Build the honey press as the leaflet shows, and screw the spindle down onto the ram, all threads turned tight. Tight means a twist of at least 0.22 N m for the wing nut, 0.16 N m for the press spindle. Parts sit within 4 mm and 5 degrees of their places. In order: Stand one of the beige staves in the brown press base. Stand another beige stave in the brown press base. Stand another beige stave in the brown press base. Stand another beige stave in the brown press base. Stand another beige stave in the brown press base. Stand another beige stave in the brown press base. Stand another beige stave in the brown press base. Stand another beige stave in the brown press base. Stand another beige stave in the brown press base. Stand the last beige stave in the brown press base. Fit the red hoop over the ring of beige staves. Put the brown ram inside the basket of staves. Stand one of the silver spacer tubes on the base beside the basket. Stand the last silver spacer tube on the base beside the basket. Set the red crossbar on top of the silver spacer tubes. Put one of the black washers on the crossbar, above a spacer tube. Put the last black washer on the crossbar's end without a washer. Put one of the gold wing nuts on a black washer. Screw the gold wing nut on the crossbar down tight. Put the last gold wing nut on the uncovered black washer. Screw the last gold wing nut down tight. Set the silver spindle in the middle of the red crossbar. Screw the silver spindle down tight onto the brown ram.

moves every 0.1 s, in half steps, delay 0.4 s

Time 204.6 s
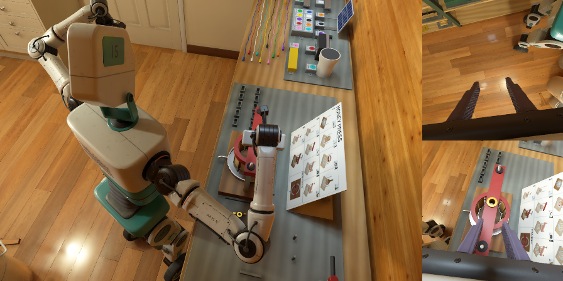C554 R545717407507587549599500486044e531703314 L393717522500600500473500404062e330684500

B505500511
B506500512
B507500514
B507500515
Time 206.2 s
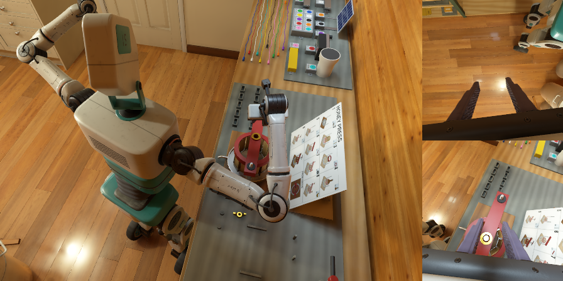C554 R548717437499587550600500502044e549703344 L380717526500600500489500401062e321685493

B507500515
B507500514
B506500512
B506500511
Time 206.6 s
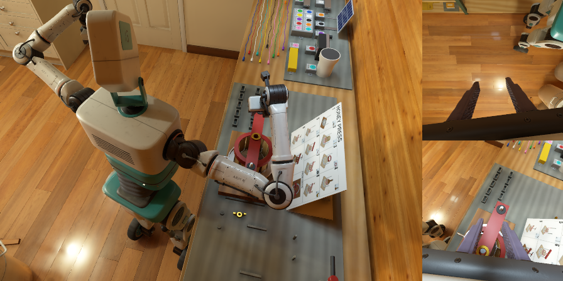C554 R548717447496587550600500508044e554703353 L375718527500600500494500400062e318685491

B505500511
B505500510
B504500508
B503500506
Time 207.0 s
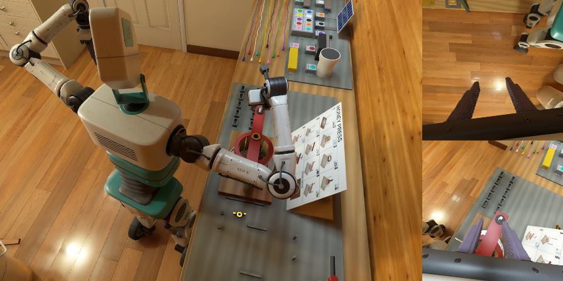C554 R548717455494587549599500512044e558703361 L371717527500600500499500400062e316685489

B502500505
B502500503
B501500502
hold
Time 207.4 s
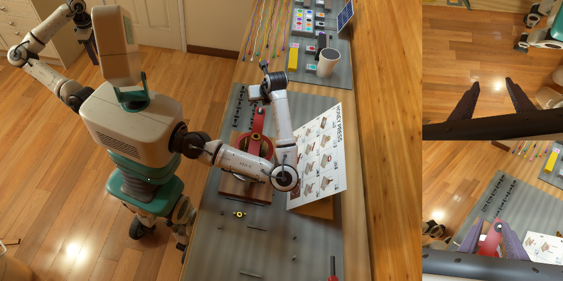C554 R547717460493587549599500515044e560703367 L369718528500600500502500400062e315685488

hold
hold
hold
hold
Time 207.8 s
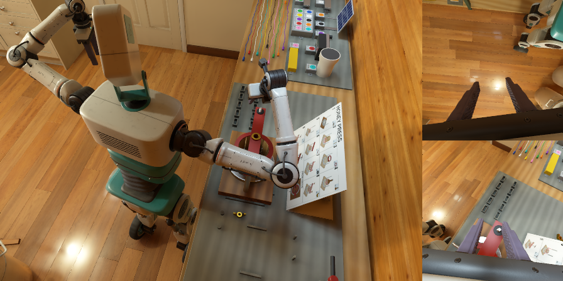C554 R547717462492587549599500516044e561703369 L368718528500600500503500400062e314685487

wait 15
B500500506
B500500519
B500500535
R498500502 L498500498 B500500550
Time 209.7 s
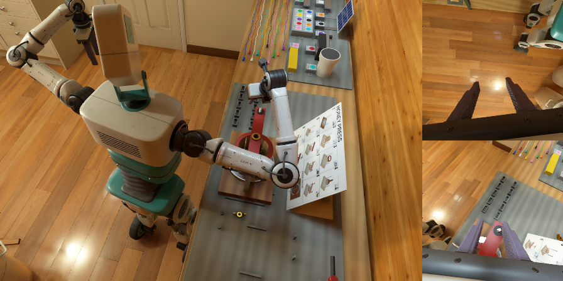C554 R547717462492587549599500516044e561703369 L368717528500600500503500400062e314684487

L498500498 B500500560
B500500565
R498500500 L498500500 B500500564
B500500559
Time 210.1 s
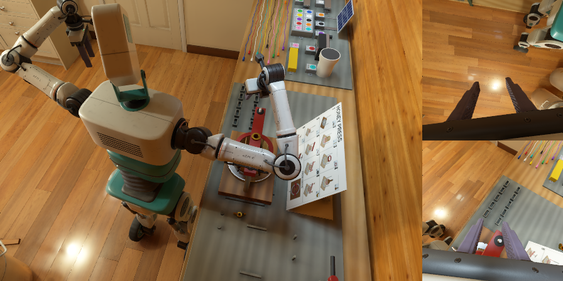C554 R543717471488587548597500524044e563703377 L359717522500600500511500401062e310684480

L500500500 B500500550
R502500500 B500500537
L502500502 B500500521
B503500506
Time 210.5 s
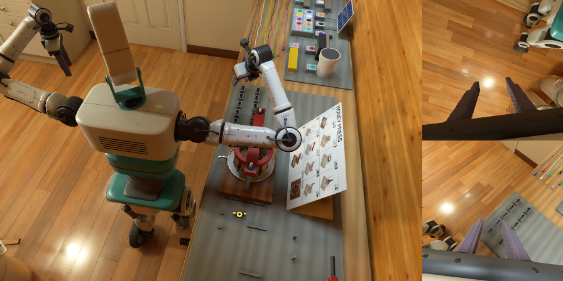C554 R529717493479587545591500542044e567703404 L339717506500600500530500405062e299685456

R503500497 L502500502 B512500499
B526500498
B539500500
B550500500
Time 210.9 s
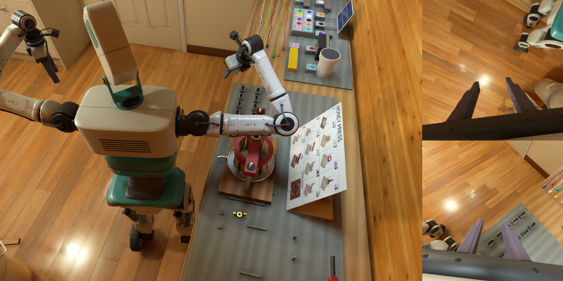C554 R521717502475587543586500551044e567703420 L330718497501600501539500408062e295685440

B556500500
B558500500
B557500500
B552500500
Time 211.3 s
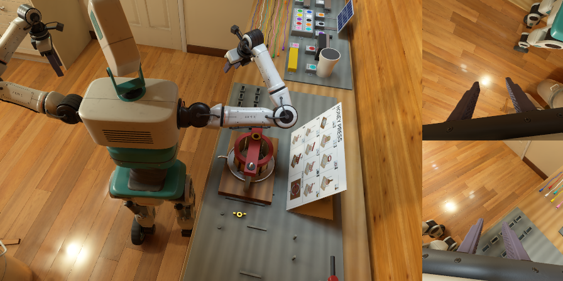C554 R522716511475587543586499550044e568703430 L331717508500600501539501408062e296685451

B542500500
B530500500
B517500500
hold
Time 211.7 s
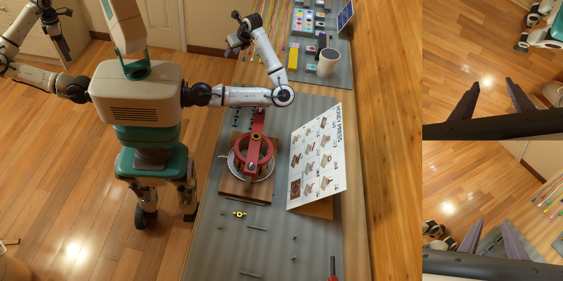C554 R523717540475587543586500550044e569703455 L333718537500600500539500408062e297685477

B499500496
B498500491
B499500486
B500500481
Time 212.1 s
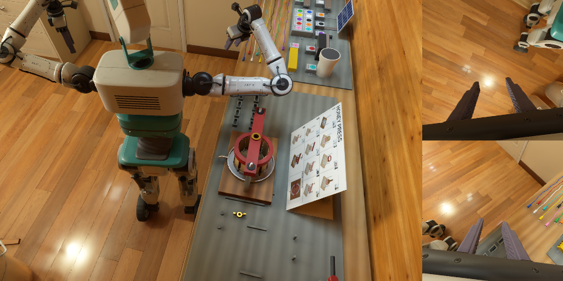C554 R524717552475587543586500550044e570703470 L333718549500600500539500408062e298684491

B501500476
B501500471
L502500502 B501500467
B500500463
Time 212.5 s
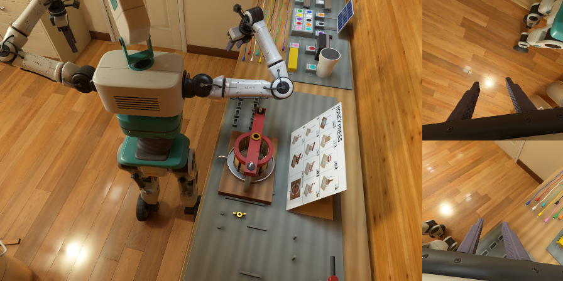C554 R527717548477587544588500548044e570703466 L336718551500600500536500407062e299685494

B500500458
B500500454
R502500498 B500500450
B500500446
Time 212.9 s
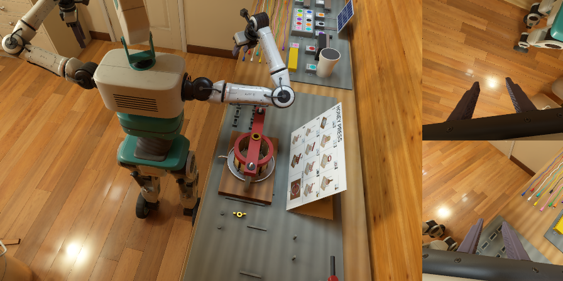C554 R534717539481587546592500539044e570703454 L345718560500600500527500404062e302684506

B500500442
B500500439
B500500435
B500500432
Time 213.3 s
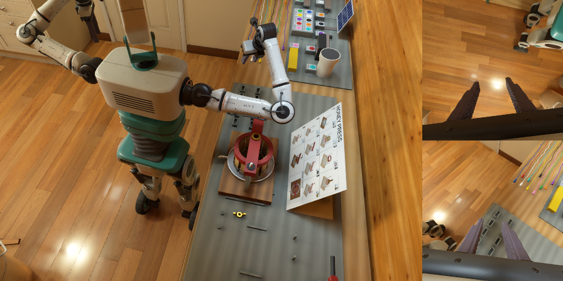C554 R543717525487587548596500527044e567703434 L358718570500600500514500401062e309684523

B500500430
B500500427
B500500424
L502500500 B500500422
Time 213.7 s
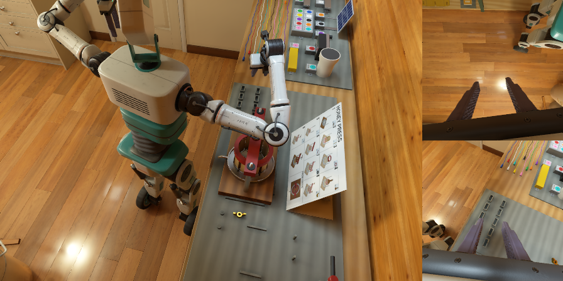C554 R554717499497587550600500506044e559703409 L383718583500600500493500400062e323684546

B500500421
B500500419
B500500418
B500500417
